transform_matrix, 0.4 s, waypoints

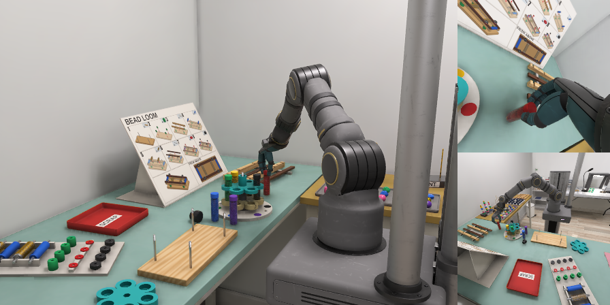R 429 -469 85, 1 0 -100, 79 -61 1, 20, tips 13 22 104, 18 54 105, 3 55 105. Base. Camera -102 894 501, 43 -87 -23, -90 -44 -1
matrix: 0.615 0.789 0.006 0.429 0.789 -0.615 -0.003 -0.469 0.001 0.007 -1.000 0.085; gripper: 0.020; thumb: 0.013 0.022 0.104; index: 0.018 0.054 0.105; middle: 0.003 0.055 0.105
base: 0.000 0.000 0.000

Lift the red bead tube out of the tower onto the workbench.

matrix: 0.688 0.726 0.006 0.425 0.726 -0.688 -0.003 -0.443 0.002 0.006 -1.000 0.127; gripper: 0.034; thumb: 0.013 0.016 0.104; index: 0.018 0.062 0.105; middle: 0.003 0.063 0.105
